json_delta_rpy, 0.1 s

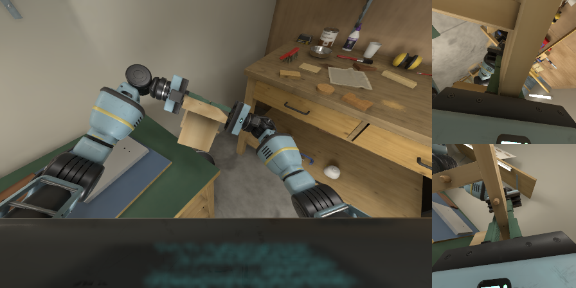R 545 13 238, 4 91 41, 48 -38 79, 18. L 546 38 250, -5 -92 -40, 48 -37 80, 18. Base. Head 0 50. Camera 97 0 583, 64 0 -77, 0 -100 0

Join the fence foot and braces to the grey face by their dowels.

{"right": {"position": {"x": -0.5, "y": -0.7, "z": -1.4}, "rotation": {"roll": 0.0, "pitch": -0.1, "yaw": 0.0}, "grip": 0.36}, "left": {"grip": 0.00}}
